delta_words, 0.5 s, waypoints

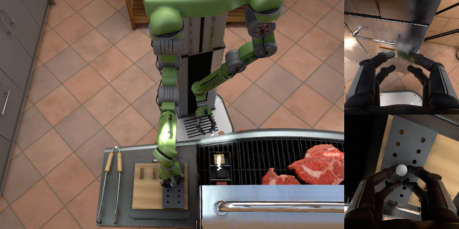R -60 1364 316, 7 98 -20, -95 0 -33, 20, tips 19 -18 146, 18 18 147, -18 8 143, -18 -8 143. L 131 1650 667, 17 50 -85, -98 0 -19, 28, tips 18 22 147, 18 -22 147, -18 -22 147, -18 22 147. Base. Camera 2318, -4 90 43, 100 4 0

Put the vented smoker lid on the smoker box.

R up 11 close 16t500523490i500468484m500480488r500521488 L right 0 tipaway 0 open 1t500500500i500500500m500500500r500500500 B500500500
